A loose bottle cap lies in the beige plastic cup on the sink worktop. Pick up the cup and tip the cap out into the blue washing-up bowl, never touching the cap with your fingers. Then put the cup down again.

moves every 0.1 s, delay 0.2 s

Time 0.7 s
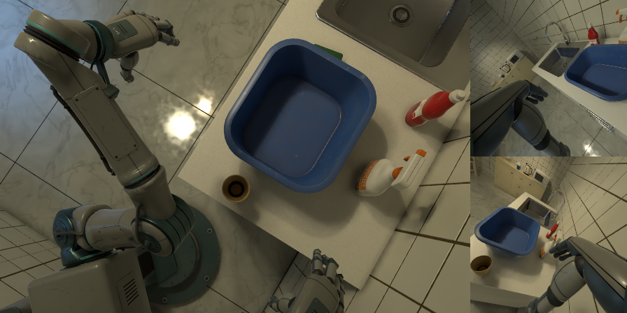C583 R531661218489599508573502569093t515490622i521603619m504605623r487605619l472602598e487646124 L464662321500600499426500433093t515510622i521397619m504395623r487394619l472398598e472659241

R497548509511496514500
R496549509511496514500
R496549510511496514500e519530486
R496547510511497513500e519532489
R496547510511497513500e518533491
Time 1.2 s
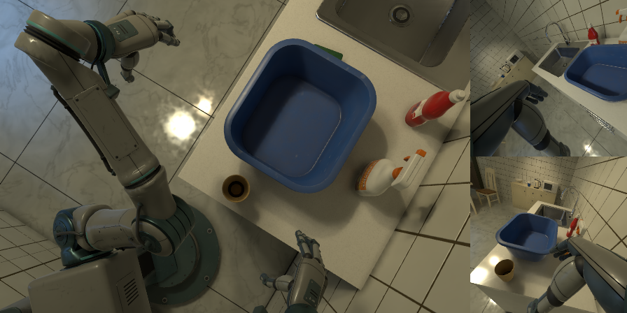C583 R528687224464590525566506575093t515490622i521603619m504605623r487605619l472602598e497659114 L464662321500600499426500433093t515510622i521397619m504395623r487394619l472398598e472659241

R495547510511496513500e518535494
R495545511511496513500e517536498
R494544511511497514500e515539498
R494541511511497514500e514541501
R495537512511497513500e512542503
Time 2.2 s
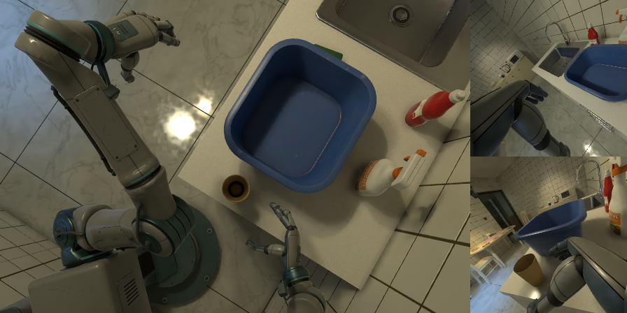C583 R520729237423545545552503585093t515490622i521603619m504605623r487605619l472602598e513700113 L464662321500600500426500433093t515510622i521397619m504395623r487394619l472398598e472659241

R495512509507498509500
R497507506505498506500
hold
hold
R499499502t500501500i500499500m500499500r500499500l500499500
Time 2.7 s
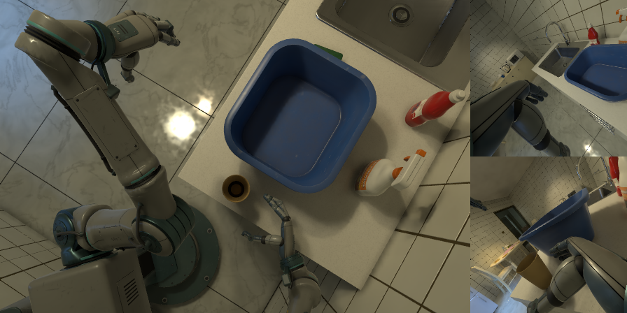C583 R518736242415526546548500588093t515490622i521603619m504605623r487605619l472602598e514715118 L464662321500600500426500433093t515510622i521397619m504395623r487394619l472398598e472659241

R497500511t500504501i500498501r500497500l500498501
R496500521t500514502i500494502m500496501
R493501528t500505501i500499500m500499500r500499500
R489502529t500513501i500495501m500496500
R485503525t500493498i500502499m500500499
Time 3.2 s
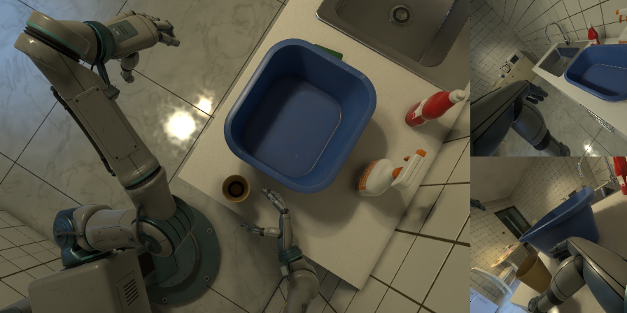C583 R516736248415526546548500588088t515498623i521600620m504603623r488603620l472600599e515716123 L464662321500600500426500433093t515510622i521397619m504395623r487394619l472398598e472659241

R482504521
R482505515m500501500
R483505511i500501500
R486504509t500499500e499505504
R490503506
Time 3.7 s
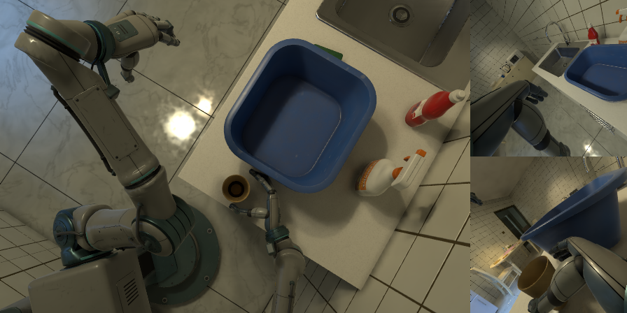C583 R508738259415526546548500588093t515493622i521601619m504602623r488603620l472600599e516716132 L464662321500600500426500433093t515510622i521397619m504395623r487394619l472398598e472659241

R494501503
hold
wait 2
Rt500505500i500498501m500495500r500495500l500499501
hold
Rt500505500m500495500
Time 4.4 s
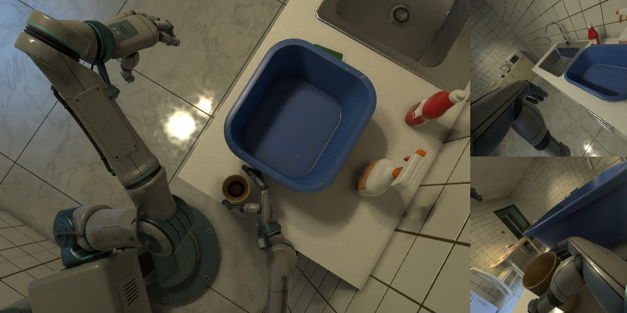C583 R504739262415526546548500588093t515493622i521601620m504602623r488603620l472600599e516718134 L464662321500600500426500433093t515510622i521397619m504395623r487394619l472398598e472659241

Rt500505500i500496501m500495500r500496500l500497501
Rt500505500i500496501m500495500r500496500l500497502
Rt500505500i500496501m500495500r500496500l500498501
Rt500504500m500495500r500496500l500501500
Rt500504500m500495500r500496500l500498501
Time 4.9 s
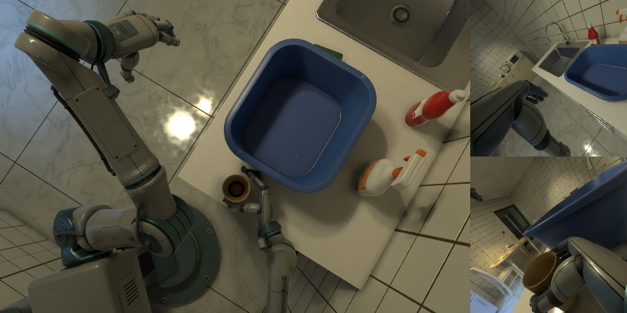C583 R504739262415526546548500588080t515500622i521596621m504594623r488596620l472596601e516718134 L464662321500600500426500433093t515510622i521397619m504395623r487394619l472398598e472659241

Ri500498501m500495500r500496500l500497502
Rt500503500m500495500r500496500
Ri500497501m500495500r500496500l500496502
Rt500503500i500496501m500495500r500496500l501496502
Rt500498500i500499500m500495500r500496500l501496502
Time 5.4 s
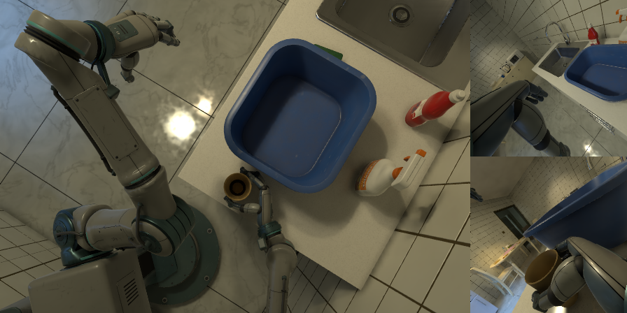C583 R504739262415526546548500588070t515505622i521593622m504587623r488590620l472594603e516718134 L464662321500600500426500433093t515510622i521397619m504395623r487394619l472398598e472659241

Ri500501500m500495500r500496500l500496501
Rt500503500i500499500m500500499r500496500l500494502
Rt500510500i500495501r500497500
Rt501516499i500492501m500499499
Rm500496500
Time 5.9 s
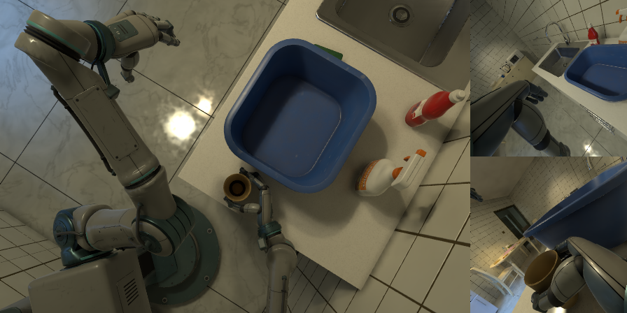C583 R504739262415526546548500588067t515504622i521592622m504582623r488584620l472587605e516718134 L464662321500600500426500433093t515510622i521397619m504395623r487394619l472398598e472659241

R499495498t500514499i500492501m500493500r500496500l500497501
R496486494t500514499m500493500r500498500
R494475490
R493466488r500498500
R494457488501501498500
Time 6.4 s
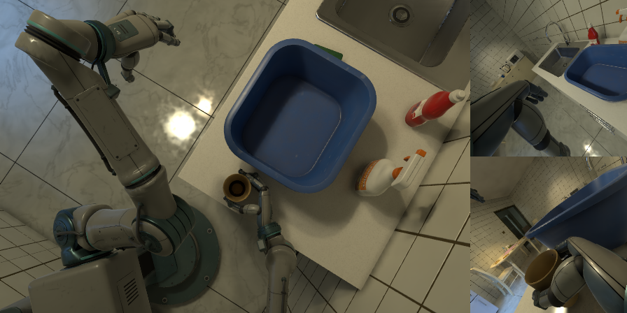C583 R503736260415526546548500588063t515507622i521589623m504582623r488582620l472582606e516716132 L464662321500600500426500433093t515510622i521397619m504395623r487394619l472398598e472659241

R495452490503503494500
R499447495505505490500
R505449502506505486500
R512453510507505484500
R518461517507506484500
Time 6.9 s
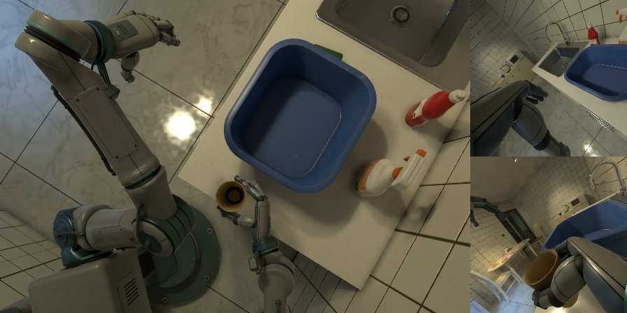C583 R501713255420531551552492585063t515507623i521589623m504582623r488582620l472581607e516700124 L464662321500600500426500433093t515510622i521397619m504395623r487394619l472398598e472659241

R525469523507506483500
R530477528506505483500e502496527
R533485531506505484500
R537491534505506484500
R539496535505506484500
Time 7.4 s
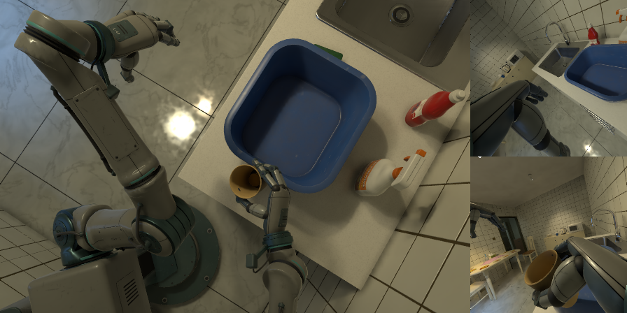C583 R512694266438546563553465577063t515507623i521589623m504582623r488582620l472581607e515689132 L464662321500600500426500433093t515510622i521397619m504395623r487394619l472398598e472659241

R539500535505505484500
R538504533504505485500
R536505529503505487500
R528505522502504491500
R512504510501502496500
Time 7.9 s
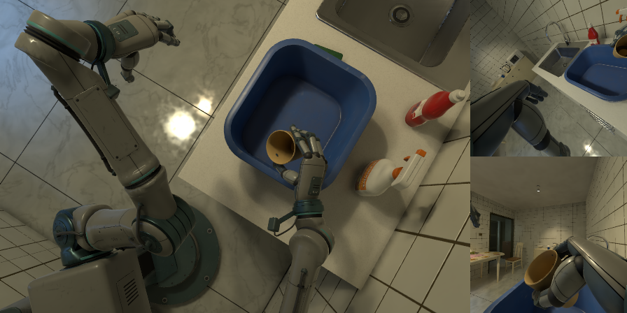C583 R534692285459556572545444569063t515507623i521589623m504582623r488582620l472581607e514695153 L464662321500600500426500433093t515510622i521397619m504395623r487394619l472398598e472659241

R503501502
hold
hold
hold
R500501501501501493500
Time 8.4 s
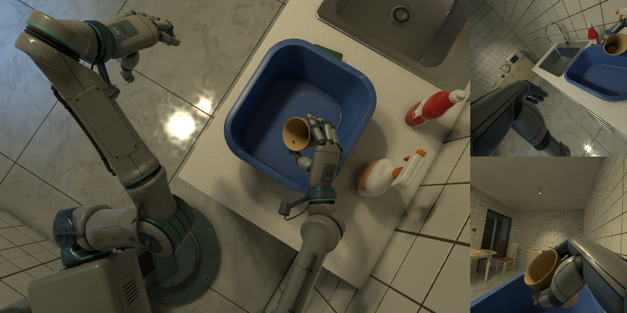C583 R541693290466557575542438567063t515507623i521589623m504582623r488582620l472581607e512697162 L464662321500600500426500433093t515510622i521397619m504395623r487394619l472398598e472659241

R500500502503501486500
R500500502503501484500
R500500502503501484500
R501500503503501483500
R501501503503501483500
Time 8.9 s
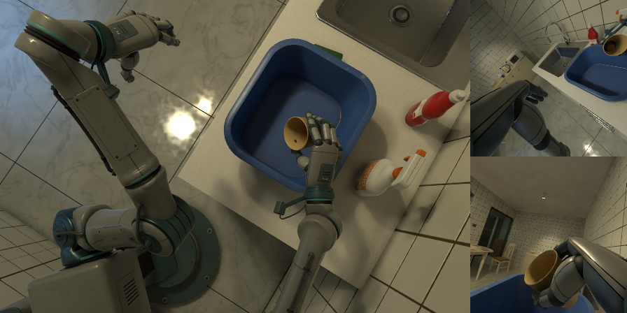C583 R541693291477560577532430564063t515507623i521589623m504582623r488582620l472581607e512699162 L464662321500600500426500433093t515510622i521397619m504395623r487394619l472398598e472659241

R500501503504501483500
R500501502504501483500
R500501502503501483500
R500501502502502483500
R499501502503502482500
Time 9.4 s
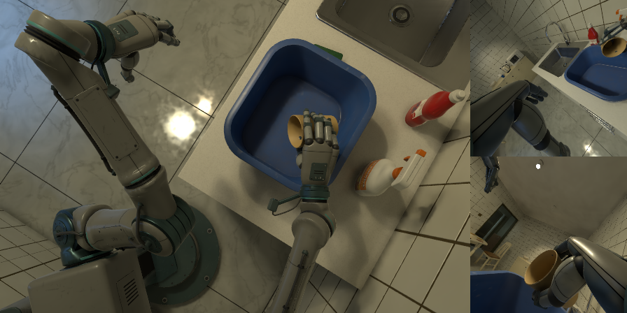C583 R542693293498558581509419558063t515507623i521589623m504582623r488582620l472581607e512704162 L464662321500600500426500433093t515510622i521397619m504395623r487394619l472398598e472659241

R499502502503501483500
R500501502503501483500
R500501501502501483500
R500502501502501482500e496517504
R500501501502501483500
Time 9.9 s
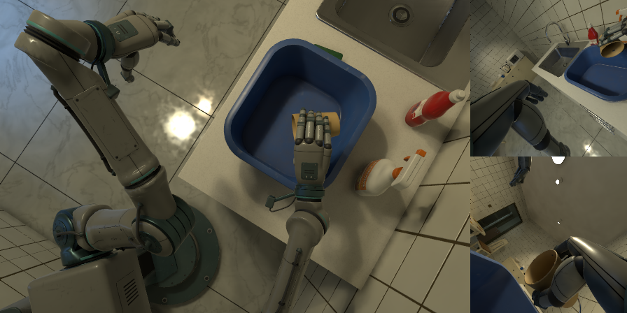C583 R543693294518551584484417554063t515507623i521589623m504582623r488582620l472581607e512709163 L464662321500600500426500433093t515510622i521397619m504395623r487394619l472398598e472659241

R500502501502501483500
R499501501503501483500
R499502501502501485500
R500501501501501487500
R500500500501501492500
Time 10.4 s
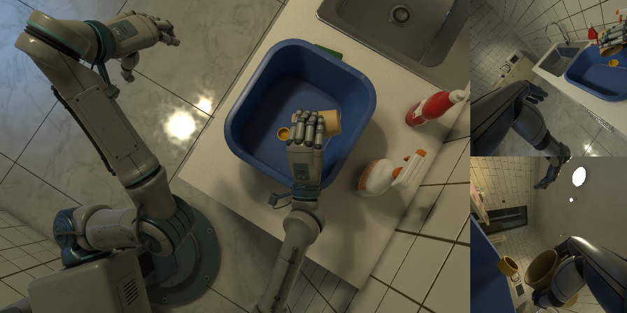C583 R544694295535538586458425551063t515507623i521589623m504582623r488582620l472581607e510717165 L464662321500600500426500433093t515510622i521397619m504395623r487394619l472398598e472659241

hold
hold
R500500500499499507500
R501499500498499514500
R501498499498499517500
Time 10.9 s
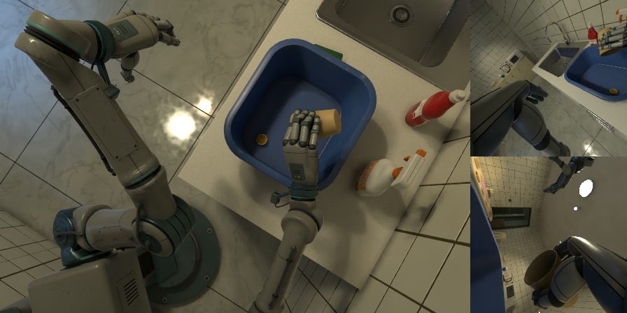C583 R544694295540532586450430550063t515507623i521589623m504582623r488582620l472581607e509720165 L464662321500600500426500433093t515510622i521397619m504395623r487394619l472398598e472659241

R501497499498499518500
R501498499498498519500
R501498499497498519500
R501498498497499519500
R500498498497499518500
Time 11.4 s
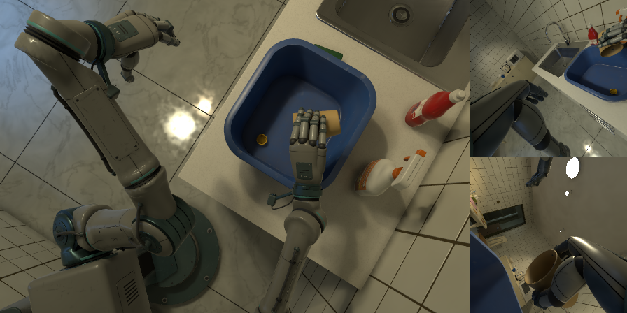C583 R544693294526546585472419552063t515507623i521589623m504582623r488582620l472581607e511713164 L464662321500600500426500433093t515510622i521397619m504395623r487394619l472398598e472659241

R500499498497499518500
R500498498497499518500
R501498498497499518500
R501498497497498519500
R501499497497498518500
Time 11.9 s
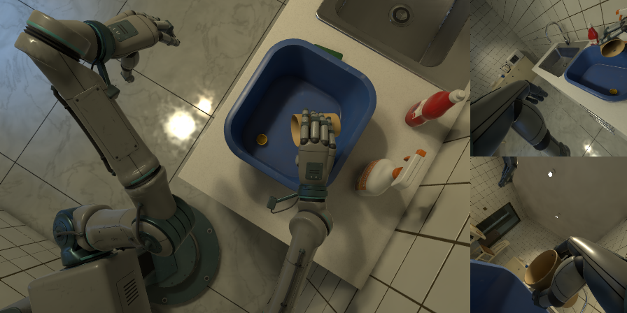C583 R543693293506557582500418557063t515507623i521589623m504582623r488582620l472581607e512705162 L464662321500600500426500433093t515510622i521397619m504395623r487394619l472398598e472659241

R500500498497499518500t500515498i499493501m500496500e500494502
R500499498496499518500
R500499497496499518500
R500499497496499518500
R498499495497499518500
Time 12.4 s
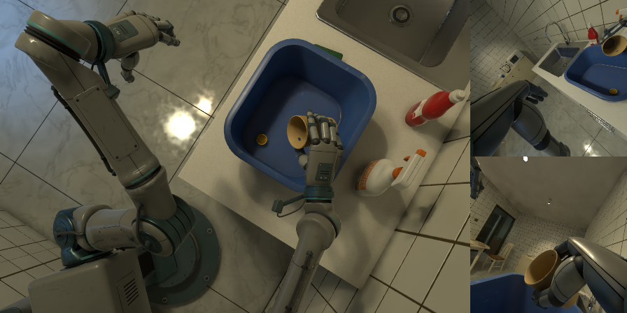C583 R543693292482560578526426562063t515507623i521589623m504582623r488582620l472581607e512701163 L464662321500600500426500433093t515510622i521397619m504395623r487394619l472398598e472659241

R484497486497498517500
R470495475497496515500
R463496468496496514500
R460498466496495515500
R460501466496495516500
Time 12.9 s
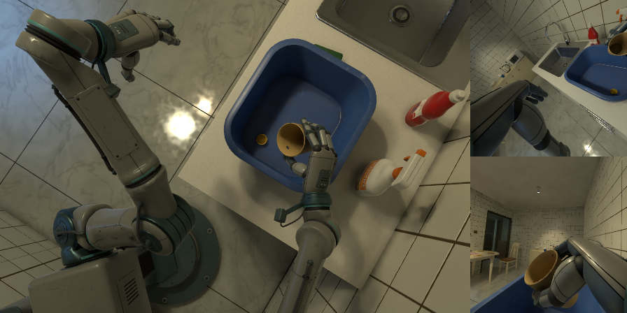C583 R536692286461556573545443568063t515507623i520589623m504582623r488582620l472581607e514695154 L464663321500600499426500433093t515510622i521397619m504395623r487394619l472398598e472659241

R461505466495495516500e501495461
R463511467495494516500e500501465
R465516469495493517500e499504470
R469524472494493517500e499509474
R475532477493493517500e500517480
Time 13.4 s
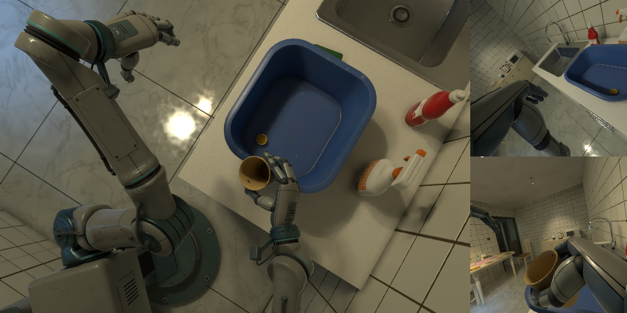C583 R514694267440547565554464576063t515507623i520589623m504582623r488582620l472581607e516690132 L464662321500600499426500433093t515510622i521397619m504395623r487394619l472398598e472659241

R481541485493493517500e502528490
R488547492493493515500
R495551499494494513500
R500549505495495510500
R503543508497496505500
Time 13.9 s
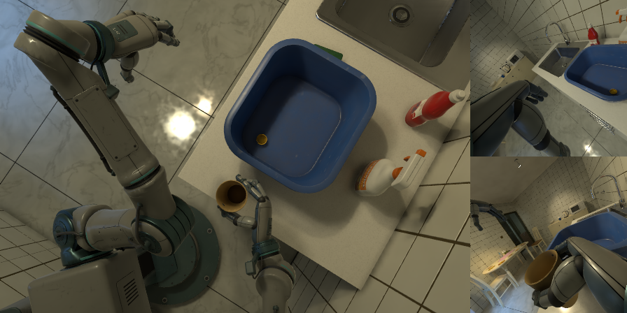C583 R501712255421532552552491585063t515507623i520589623m504582623r488582620l472581607e516700124 L464662321500600500426500433093t515510622i521397619m504395623r487394619l472398598e472659241

R505537510t499515498
R506530510500500500500
R505523508
R504517507
R503512505
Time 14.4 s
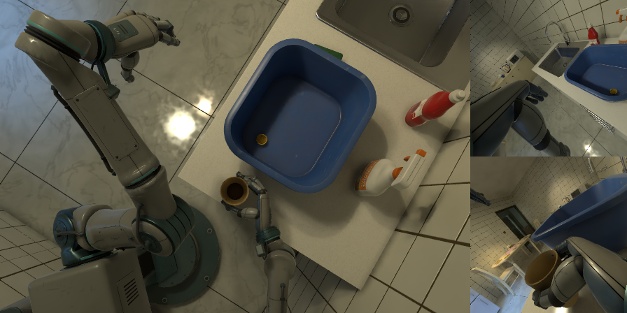C583 R502733259415526546548500588063t514507623i520589623m504582623r488582620l472581607e516714131 L464662321500600500426500433093t515510622i521397619m504395623r487394619l472398598e472659241

R502507503
hold
hold
Rt499511499i500495501m500497500r500499500
Rt500504500i500498500m500499500
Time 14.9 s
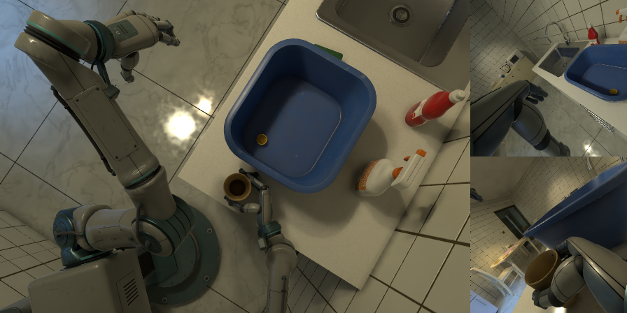C583 R504739262415526546548500588063t515507623i520589623m504582623r488582620l472581607e515718134 L464662321500600500426500433093t515510622i521397619m504395623r487394619l472398598e472659241

Rt500499500i500501500m500501500r500501500l500501500
Rt500497500i500503500m500503500r500504500l500503499
Rt500495500i500505499m500505500r500506500l500505499
Rt500485498i500515496m500519499r500519500l500513495
Rm500518499r500515500l499516493
Rt500492499i500507498
Ri500499500r500505499
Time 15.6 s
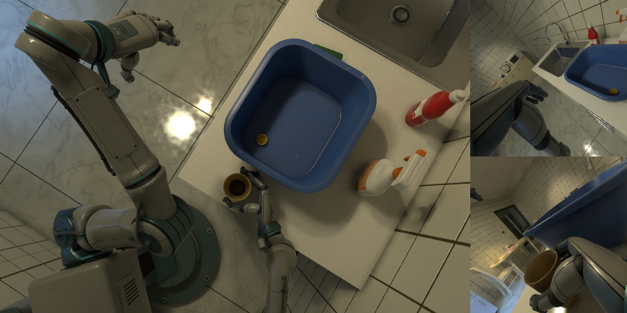C583 R504739262415526546548500588085t515496622i521599620m504594624r487595620l472590604e516718134 L464662321500600500426500433093t515510622i521397619m504395623r487394619l472398598e472659241

Rt500501501m500501500l500502499
R501500499
R508498496t500501500
R515495492
R520493485
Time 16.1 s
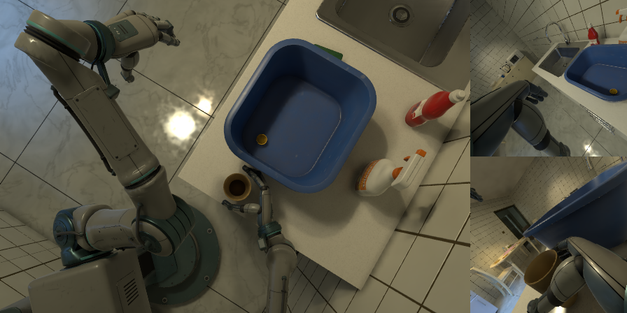C583 R504739261415526546548500588093t515492622i521601620m504603623r487603619l471600599e516718134 L464662321500600500426500433093t515510622i521397619m504395623r487394619l472398598e472659241

R523492479
R522488471
R519483464e497493471
R513477463e496491470
R508473467e495488472
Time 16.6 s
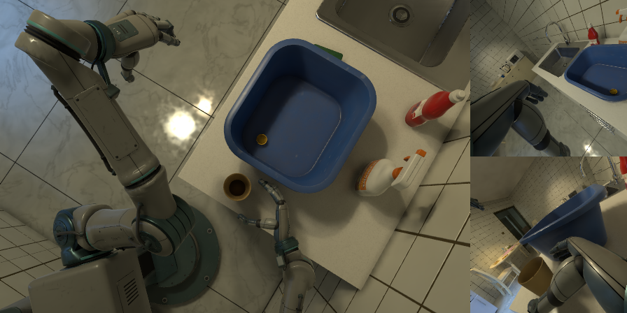C583 R515734250415526547548500588093t515493622i521601619m504603623r487603619l471600599e515715127 L464662321500600499426500433093t515510622i521397619m504395623r487394619l472398598e472659241

R506471476
R504475485
R503485493
R501495498
hold
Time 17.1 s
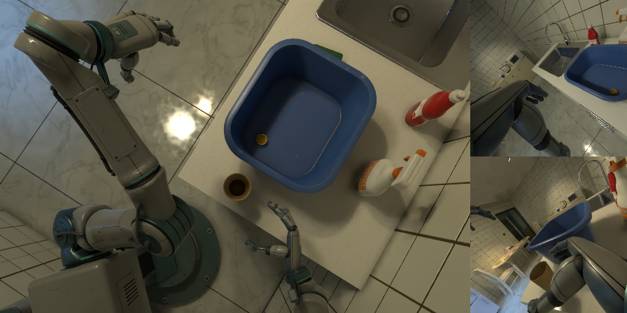C583 R519720236416526547548499588093t515493622i521601619m504603623r487603619l471600599e513709114 L464662321500600500426500433093t515510622i521397619m504395623r487394619l472398598e472659241

hold
hold
hold
hold
hold
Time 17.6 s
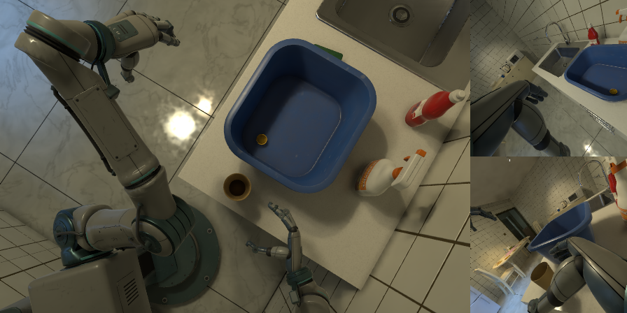C583 R520720236415526546548500588093t515493622i521601619m504603623r487603619l471600599e513708113 L464662321500600500426500433093t515510622i521397619m504395623r487394619l472398598e472659241

hold
hold
hold
hold
hold
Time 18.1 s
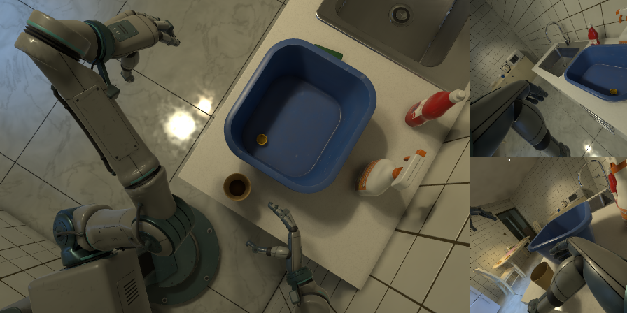C583 R520720236415526546548500588093t515493622i521601619m504603623r487603619l471600599e513709113 L464662321500600500426500433093t515510622i521397619m504395623r487394619l472398598e472659241

done
